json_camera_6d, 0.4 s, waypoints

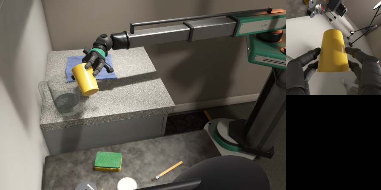R -205 -71 807, -15 63 -76, 72 -46 -52, 55, tips 19 -36 147, 18 35 146, -18 37 146, -18 -38 146. Camera 1559, 6 -77 -63
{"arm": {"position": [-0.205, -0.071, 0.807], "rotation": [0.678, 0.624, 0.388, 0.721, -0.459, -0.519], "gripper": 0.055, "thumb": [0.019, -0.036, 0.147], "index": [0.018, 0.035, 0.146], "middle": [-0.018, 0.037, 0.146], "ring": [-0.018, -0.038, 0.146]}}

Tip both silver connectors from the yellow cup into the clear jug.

{"arm": {"position": [-0.259, -0.087, 0.806], "rotation": [0.856, 0.481, 0.189, 0.491, -0.644, -0.587], "gripper": 0.041, "thumb": [0.018, -0.025, 0.145], "index": [0.018, 0.018, 0.143], "middle": [-0.018, 0.022, 0.144], "ring": [-0.018, -0.021, 0.144]}}
